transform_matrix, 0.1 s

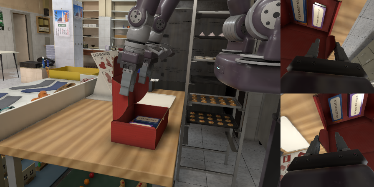R 420 -49 190, 16 -3 -99, 15 99 -1, 50. L 433 152 189, 16 1 -99, -3 100 0, 50. Base. Camera 237 790 347, 22 -94 -25, -97 -24 4
right matrix: -0.976 0.151 0.156 0.420 0.148 0.989 -0.029 -0.049 -0.159 -0.005 -0.987 0.190; gripper: 0.050
left matrix: -0.986 -0.027 0.162 0.433 -0.027 1.000 0.005 0.152 -0.162 0.001 -0.987 0.189; gripper: 0.050
base: 0.000 0.000 0.000

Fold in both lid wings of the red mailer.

right matrix: -0.984 -0.078 0.158 0.420 -0.078 0.997 0.007 -0.061 -0.158 -0.006 -0.987 0.216
left matrix: -0.967 0.201 0.158 0.435 0.199 0.980 -0.032 0.164 -0.162 0.000 -0.987 0.215
